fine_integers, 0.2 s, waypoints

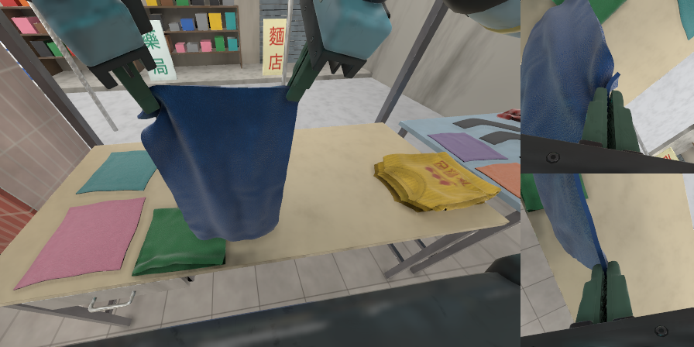R 410 -100 1301, 42 19 -88, 91 -9 41, 3. L 405 109 1300, 42 2 -91, 75 56 36, 3. Base. Head -8 45. Camera 147 -11 1398, 70 -10 -71, -14 -99 0
41017,-10027,130141,21028,20052,6802,261,40506,10934,129989,12924,24315,3124,334,0,0,0,-1395,7845

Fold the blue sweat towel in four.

40988,-13377,129859,20982,20082,6419,46,40510,7566,129577,13378,24279,3207,527,7,-22,-1,-1389,7845
